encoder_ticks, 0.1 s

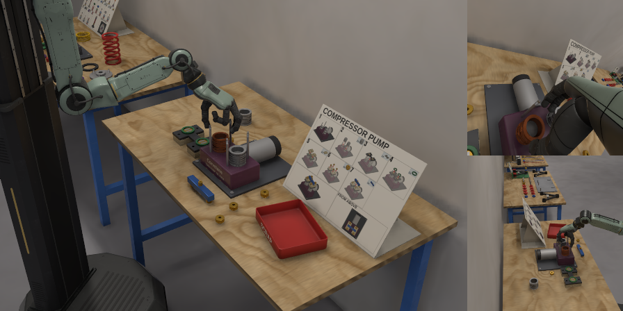R joints -40 -5 112 -21 -77 36, 461 244 166, -1 0 -100, 100 6 -1, 69, tips 19 12 148, 30 100 150, 8 100 149, -14 48 80. Torso joints 829. Base. Camera 1029 -1315 1103, -27 80 -54, 95 31 -1
1597,1991,3320,1809,1174,2453,69,19,12,148,30,100,150,8,100,149,-14,48,80,829,0,0,2048

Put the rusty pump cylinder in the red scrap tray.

1594,1981,3259,1794,1244,2482,63,19,18,148,30,96,150,8,96,149,-14,48,80,829,0,0,2048
